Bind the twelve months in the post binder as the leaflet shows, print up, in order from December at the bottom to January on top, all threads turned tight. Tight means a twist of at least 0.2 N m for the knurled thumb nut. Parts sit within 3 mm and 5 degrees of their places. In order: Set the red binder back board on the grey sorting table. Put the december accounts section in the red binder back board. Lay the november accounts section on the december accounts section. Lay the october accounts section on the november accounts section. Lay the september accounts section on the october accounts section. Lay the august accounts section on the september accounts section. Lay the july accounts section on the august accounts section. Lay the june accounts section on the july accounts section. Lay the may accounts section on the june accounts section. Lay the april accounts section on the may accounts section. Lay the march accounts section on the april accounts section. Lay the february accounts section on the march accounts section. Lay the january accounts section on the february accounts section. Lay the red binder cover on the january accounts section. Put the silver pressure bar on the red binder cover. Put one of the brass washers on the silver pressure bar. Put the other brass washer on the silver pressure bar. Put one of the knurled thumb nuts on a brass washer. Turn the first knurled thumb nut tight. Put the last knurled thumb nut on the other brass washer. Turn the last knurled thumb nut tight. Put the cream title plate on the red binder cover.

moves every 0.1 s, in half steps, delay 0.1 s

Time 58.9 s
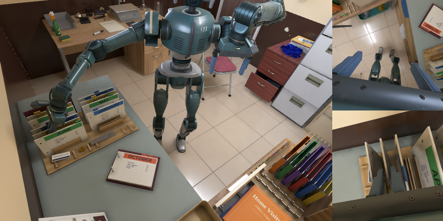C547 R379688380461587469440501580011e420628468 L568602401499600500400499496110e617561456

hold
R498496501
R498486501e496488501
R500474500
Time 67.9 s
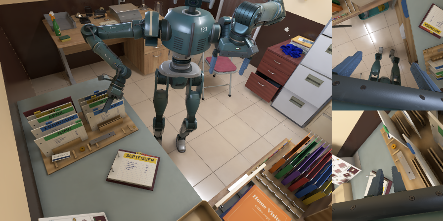C547 R436674409461570440463548580020e409618493 L568602401499600500400499496110e617562456

R409490598548478514500
R420498598546478514500
R435506585541480513500
R455514563537484512500
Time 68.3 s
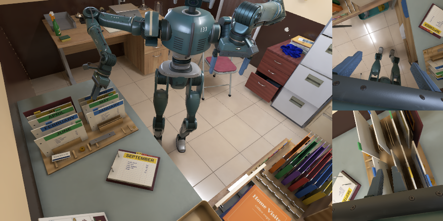C547 R418673429461583460446515583020e408605514 L568602401499600500400499496110e617562456

R475516538527488509500
R490508515
hold
R500500500
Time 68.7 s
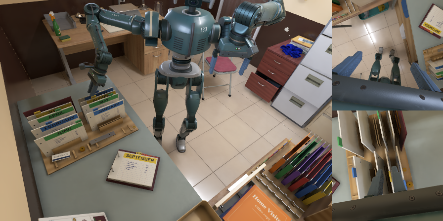C547 R413675436460586470440500580020e409601518 L568602401499600500400499496110e617562456

hold
R501514502
R503534503499500498500
R504548505
R501550502
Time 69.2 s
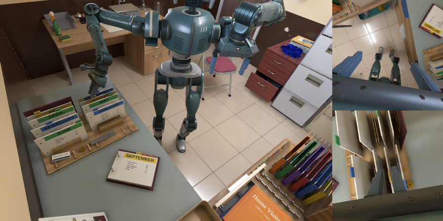C547 R413678437460587470440501580020e408602517 L568602401499600500400499496110e617562456

R501546502
R500534500
R500522500500500500480
hold
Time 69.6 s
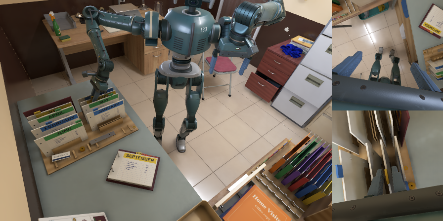C547 R413688437460587470440501580020e408604514 L568602401499600500400499496110e617562456

hold
R500500500
hold
hold
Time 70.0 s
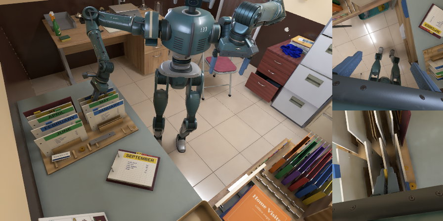C547 R413689437460587470440501580004e408604513 L568602401499600500400499496110e617562456

R500494500
R500482500e501502510
R500466500
R500454500
R500444500
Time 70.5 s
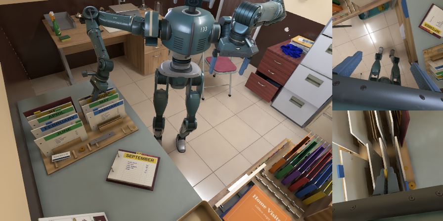C547 R413685437460587470440501580004e408604515 L568602401499600500400499496110e617561456

R500430500
R500414500
R500394500500502500500
R500378500e505498526
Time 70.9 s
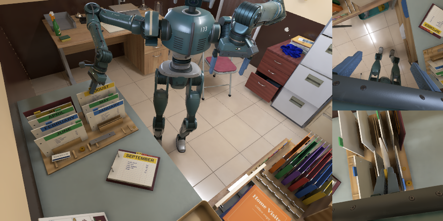C547 R413671437461587470440501580004e409601520 L568602401499600500400499496110e617561456

R502374499
R505392488490504494500
R515428471471510485500
R528476446455516480500
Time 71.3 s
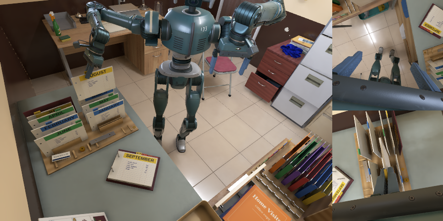C547 R414645436461586468441504581004e410601524 L568602401499600500400499496110e617561456

R543516423447520475500
R555544408449522475500
R564560403452522476500
R570566401454522478500
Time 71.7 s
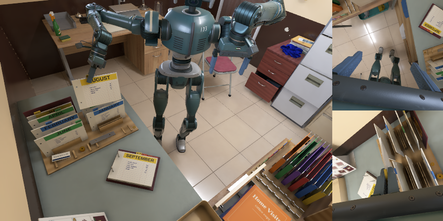C547 R422646422469577444457541581004e409603521 L568602401499600500400499496110e617561456

R569566408457520481500
R570570411458520483500
R573570413460522482500
R573570415460524484500
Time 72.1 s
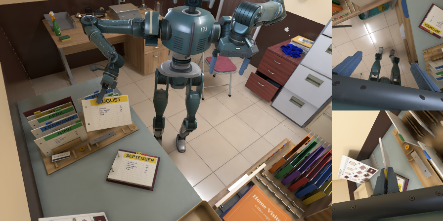C547 R436660402468560427477570568004e408613499 L568602401499600500400499496110e617561456

R576570418460524484500
R576570424461524486500e564590390
R577568426461526486500
R578566432459526489500
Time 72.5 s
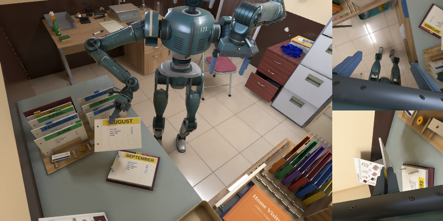C547 R452675384460542419497588547004e418631475 L568602401499600500400499496110e617561456

R577568441460526491500
R567564452463526494500
R553556466467524495500
R536550479474520497500
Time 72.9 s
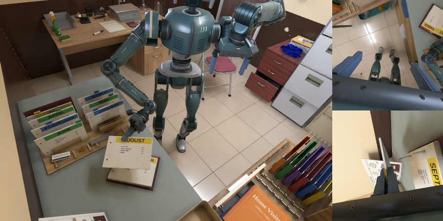C547 R467688371446522419511597519004e440651458 L568602401499600500400499496110e617562456

R520544490479516498500
R510530497485510498500
R504516501
hold
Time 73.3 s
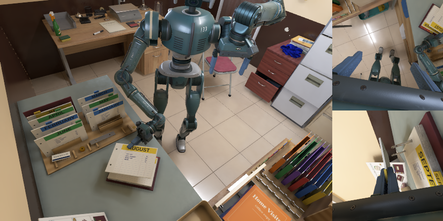C547 R472697367437511423514599502004e456660455 L568602401499600500400499496110e617562456

hold
hold
R500500500
R502504499
R502506499
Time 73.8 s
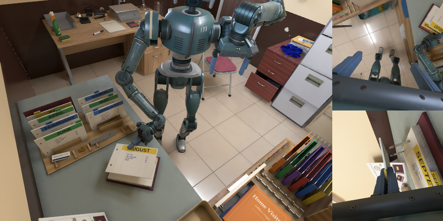C547 R472698368437511423515599502004e456660455 L568602401499600500400499496110e617562456

R502506499498500501500
R502506499
R502510499
R500510500
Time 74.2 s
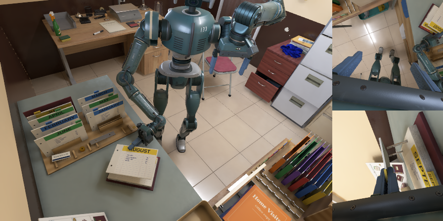C547 R472699367437510423514599501004e457661455 L568602401499600500400499496110e617562456

R500510500
R500510500
R500512500
R500512500
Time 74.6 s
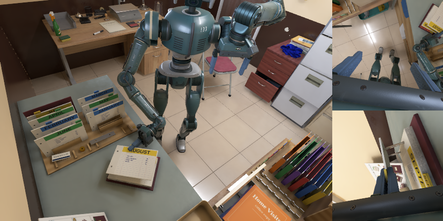C547 R472702367436510423514599501004e459662455 L568602401499600500400499496110e617562456

R502510499
R502510499
R501510502
R501510502
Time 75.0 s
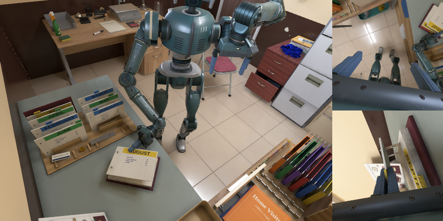C547 R472704367436509424514599501004e460663455 L568602401499600500400499496110e617562456

R500512500
R502512499
hold
R500508500
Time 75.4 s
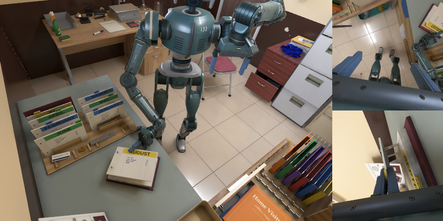C547 R472705367436507423513599499004e461663455 L568602401499600500400499496110e617562456

hold
hold
R499502498e494492493
R499496498
R500496500
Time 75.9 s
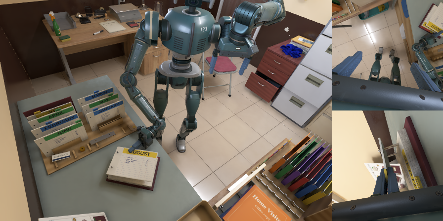C547 R472705367436508423513599499004e461663455 L568602401499600500400499496110e617562456

R501498504
R501504502
R502510499
R502508499
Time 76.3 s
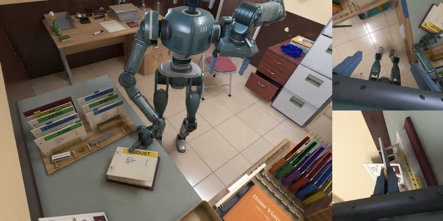C547 R472705367437510423514599501004e460662455 L568602401499600500400499496110e617562456

hold
hold
R502500499500500500540
R502500499500500500540
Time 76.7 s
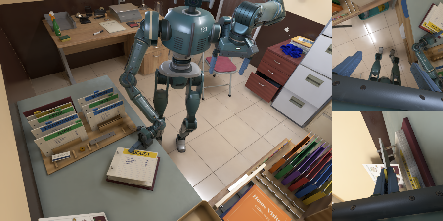C547 R472706367436510424514599501004e461663455 L568602401499600500400499496110e617562456

R500500500500500500540
R498500501500500500536
R498500501
hold
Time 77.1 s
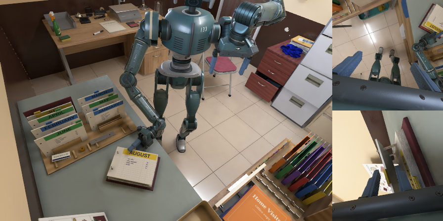C547 R472706367436510423514599501039e461663455 L568602401499600500400499496110e617562456

hold
hold
R503500503
R523498514
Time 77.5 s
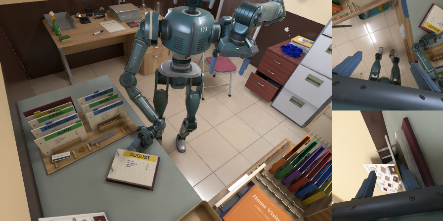C547 R472706367436510424514599501053e461663455 L568602401499600500400499496110e617562456

R546496529
R561494539
R559490539502502501500
R529478527516506504500
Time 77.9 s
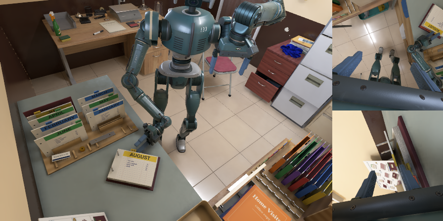C547 R482705374436510423514599501053e463665455 L568602401499600500400499496110e617562456

R485466515531510508467
R445456505544510508500e443460489
R423452505555506509500e423448493
R405450508559500508500e407440503
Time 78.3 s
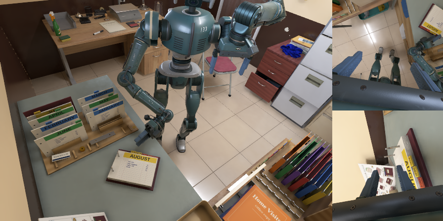C547 R477697377431525432509596526036e459661454 L568602401499600500400499496110e617562456

R398454512558494506500e405438517
R391456512556488507500e404432527
R387460513554484506500
R386462516551482504500
